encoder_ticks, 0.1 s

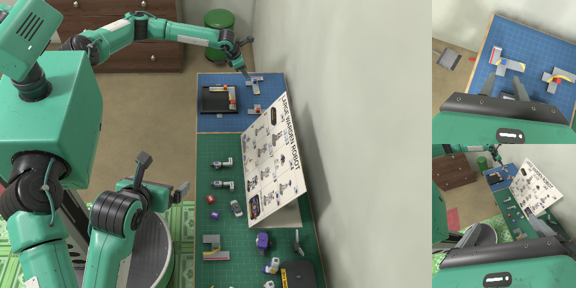R joints 44 62 -1 140 -67 86 -5, 371 -217 464, 27 70 -67, 96 -28 10, 110. L joints 39 65 -45 80 -117 57 19, 659 588 87, 45 6 -89, 14 -99 0, 40. Torso joints 702. Base. Camera 483 -647 1186, 2 60 -80, 100 -3 0
2552,2753,2035,3640,1285,3027,1990,110,2486,2784,1535,2954,715,2694,2264,40,702,0,0,2048

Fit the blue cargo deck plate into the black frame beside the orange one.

2552,2753,2035,3640,1285,3027,1990,110,2511,2753,1535,2883,759,2685,2138,40,702,0,0,2048
